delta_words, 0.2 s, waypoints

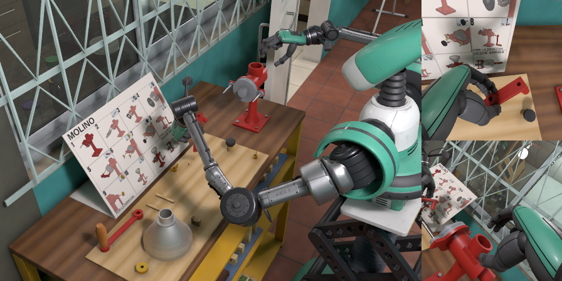R 212 741 1416, -60 80 -3, -80 -60 -5, 50, tips 15 15 124, 24 79 125, 6 80 125, -10 40 66, -21 39 59. L -45 880 1169, 58 71 39, 81 -48 -34, 17, tips 14 -30 124, 22 -63 126, 5 -63 125, -10 -42 56, -22 -42 51. Base. Camera 1024, 0 62 79, 100 0 0

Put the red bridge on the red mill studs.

R right 0 open 1t500500500i500500500m500500500r500500500l500500500 L right 12 up 10 away 2 tipaway 1 ccw 4 tipright 9 close 15t505461481i498522491m500520490r500500500l501500500 B500500500
